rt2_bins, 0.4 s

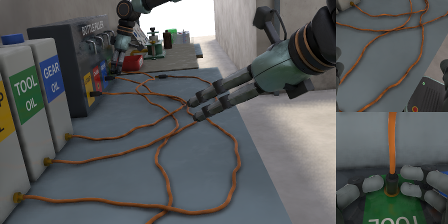R 569 -567 46, 33 3 -94, 10 99 6, 20, tips 0 -19 130, 12 18 131, -12 18 130. L 342 215 142, 37 -76 -53, -90 -44 0, 126, tips 0 75 145, 12 -74 147, -12 -74 147. Base. Camera 492 711 301, -8 -94 -32, -99 11 -10

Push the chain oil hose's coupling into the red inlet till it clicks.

0 89 129 154 127 124 119 201 128 126 128 128 130 128 128 130 128 128 128 128 128 128 128 0 128 128 128 128 128 128 128 128 128 128 128 128
